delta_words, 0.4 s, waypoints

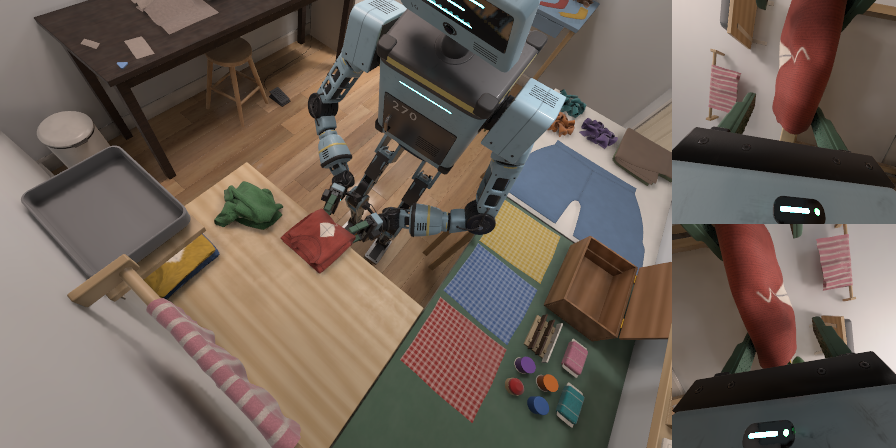R 92 943 536, -36 -20 -91, 12 -98 17, 76. L 178 947 461, -84 -18 -52, -13 98 -14, 76. Base. Camera 1709, 12 87 47, 99 -14 0

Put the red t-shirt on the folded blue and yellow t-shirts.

R left 2 up 10 near 1 tipaway 3 tipright 2 close 12 L left 1 up 9 near 1 tipaway 2 tipright 2 close 11 B500500500
